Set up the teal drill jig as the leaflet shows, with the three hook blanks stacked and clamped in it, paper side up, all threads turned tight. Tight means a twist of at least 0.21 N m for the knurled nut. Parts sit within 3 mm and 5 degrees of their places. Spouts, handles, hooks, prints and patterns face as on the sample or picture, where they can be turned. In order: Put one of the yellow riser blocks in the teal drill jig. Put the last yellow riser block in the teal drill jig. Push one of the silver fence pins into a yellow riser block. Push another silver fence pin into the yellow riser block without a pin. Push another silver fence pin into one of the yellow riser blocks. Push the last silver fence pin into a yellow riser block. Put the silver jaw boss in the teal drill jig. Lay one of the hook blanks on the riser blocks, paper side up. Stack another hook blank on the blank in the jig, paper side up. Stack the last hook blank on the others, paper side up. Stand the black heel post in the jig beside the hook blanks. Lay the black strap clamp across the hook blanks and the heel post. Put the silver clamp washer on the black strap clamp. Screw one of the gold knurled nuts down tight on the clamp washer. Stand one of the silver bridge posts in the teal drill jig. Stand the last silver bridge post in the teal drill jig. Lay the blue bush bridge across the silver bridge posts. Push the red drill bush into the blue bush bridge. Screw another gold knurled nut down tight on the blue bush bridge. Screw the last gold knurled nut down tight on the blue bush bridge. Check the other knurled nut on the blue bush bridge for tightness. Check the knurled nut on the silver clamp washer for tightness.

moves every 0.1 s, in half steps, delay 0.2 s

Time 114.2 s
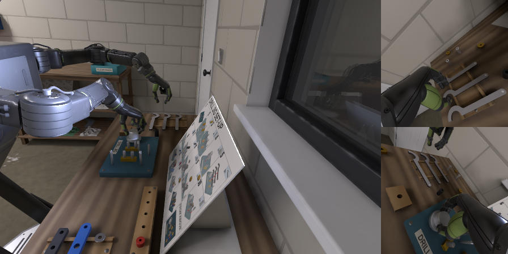C525 R442602451501600499584499554033t515523624i524569625m506571625r490543556l478542551e419548361 L464589517500600500400500495026t515474624i524433626m506432626r490460566l479461560e370540551

hold
hold
R497500499
R497504499
R497508497
R499510496
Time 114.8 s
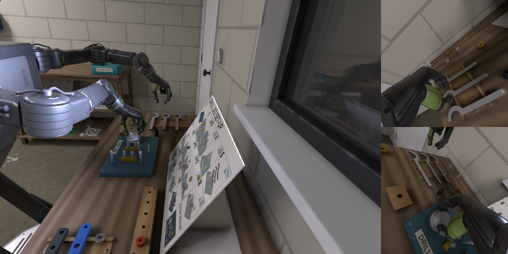C525 R442603452501600499584499554033t515523624i524569625m506571625r490543556l478542551e419549361 L464589517500600500400500495026t515474624i524433626m506432626r490460566l479461560e370540551

R499506498
R499502498
hold
hold
Rt502519495i498491498m500490497 L506500498
